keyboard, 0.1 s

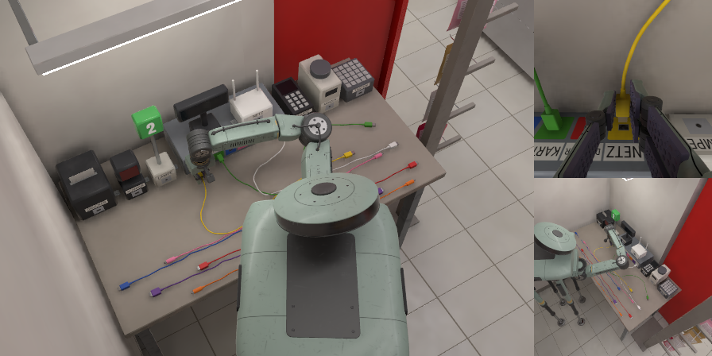R -244 1724 1114, -9 98 17, -88 0 -48, 16. Base. Camera 1771, -1 84 54, 100 1 0

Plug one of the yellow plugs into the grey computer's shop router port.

> a4 w5 x16
